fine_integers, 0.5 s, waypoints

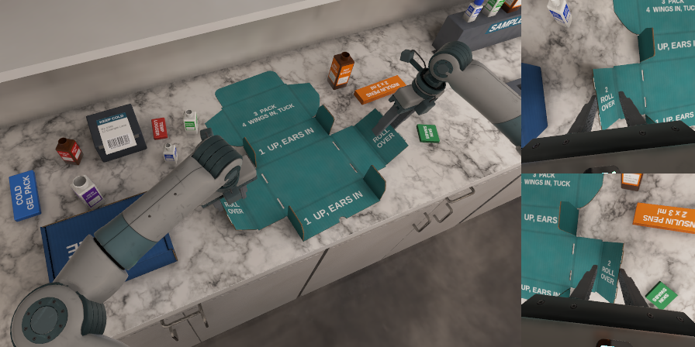R 758 -312 61, 11 19 -98, 19 -97 -16, 51. L 666 156 60, 17 -13 -98, 20 -97 16, 51. Base. Camera 268 257 872, 47 -20 -86, -31 -95 5
75831,-31206,6125,-29449,-2701,-1900,5053,66596,15646,6013,29681,3152,2342,5090,0,0,0

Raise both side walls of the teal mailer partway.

75158,-27754,7944,-29374,-2732,-1856,4990,67213,12317,7874,29607,3151,2346,5034,-1,18,-2
